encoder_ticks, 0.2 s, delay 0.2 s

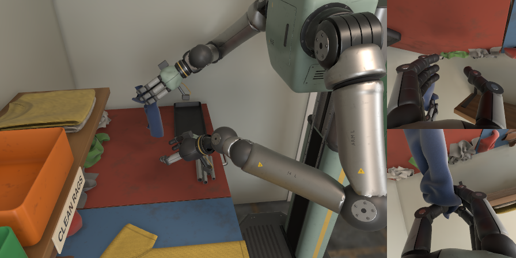R joints 39 36 -63 132 -1 -86 -9, 557 -61 1080, 85 9 -53, 3 98 22, 0, tips 0 -4 142, 23 0 144, 0 13 148, -23 1 143. L joints -5 40 -32 127 -15 -37 -53, 481 72 931, 68 -51 -53, 60 80 -1, 49, tips 0 34 145, 23 -32 146, 0 -33 146, -23 -33 146. Torso joints 811. Base. Camera 444 830 1511, -5 -84 -54, -100 7 -3
2497,2462,1330,3545,2036,1066,1945,0,0,-4,142,23,0,144,0,13,148,-23,1,143,1986,2506,1688,3492,1880,1625,1449,49,0,34,145,23,-32,146,0,-33,146,-23,-33,146,811,0,0,2048

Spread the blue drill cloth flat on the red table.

2543,2433,1266,3501,2021,1085,1992,0,0,5,137,23,-1,143,0,0,143,-23,-1,143,1985,2506,1688,3492,1880,1625,1449,49,0,34,145,23,-32,146,0,-32,147,-23,-32,146,811,0,0,2048
